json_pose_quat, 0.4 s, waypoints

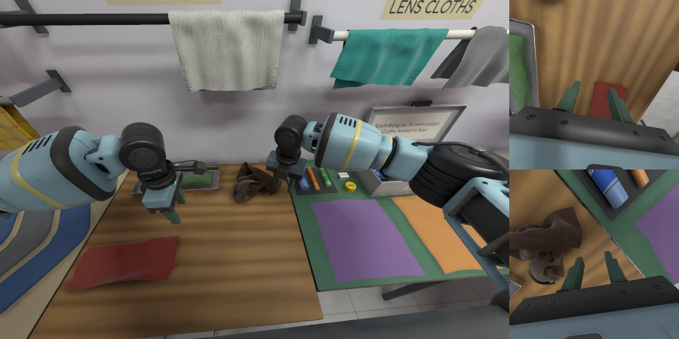R 557 -134 862, -1 -1 -100, -50 -87 1, 38. L 460 175 911, -1 1 -100, -100 1 1, 50. Base. Head -5 45. Camera 195 -7 1313, 70 -6 -71, -9 -100 0
{"right": {"position": [0.557, -0.134, 0.862], "rotation": [0.006, 0.966, -0.259, -0.004], "gripper": 0.038}, "left": {"position": [0.460, 0.175, 0.911], "rotation": [0.001, 0.704, -0.710, -0.006], "gripper": 0.050}, "base": [0.000, 0.000, 0.000], "head": [-0.086, 0.787]}

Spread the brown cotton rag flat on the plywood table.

{"right": {"position": [0.579, -0.119, 0.851], "rotation": [0.005, 0.875, -0.484, 0.000], "gripper": 0.035}, "left": {"rotation": [0.002, 0.704, -0.711, -0.007]}}
